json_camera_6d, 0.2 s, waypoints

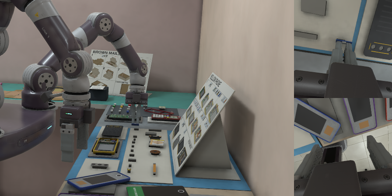R -185 135 1009, -5 98 19, -18 18 -97, 94. L -49 100 1685, -5 100 -7, -100 -5 1, 8. Base. Camera 455, 5 -98 -19
{"right": {"position": [-0.185, 0.135, 1.009], "rotation": [0.982, 0.086, -0.168, -0.181, 0.175, -0.968], "gripper": 0.094}, "left": {"position": [-0.049, 0.100, 1.685], "rotation": [-0.002, -0.068, -0.998, -0.999, -0.053, 0.005], "gripper": 0.008}, "base": [0.000, 0.000, 0.000]}

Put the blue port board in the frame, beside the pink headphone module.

{"right": {"position": [-0.185, 0.135, 1.008], "rotation": [0.982, 0.085, -0.168, -0.181, 0.177, -0.967], "gripper": 0.094}, "left": {"position": [-0.079, 0.111, 1.565], "rotation": [-0.026, 0.224, -0.974, -0.999, -0.050, 0.015], "gripper": 0.008}, "base": [0.000, 0.000, 0.000]}
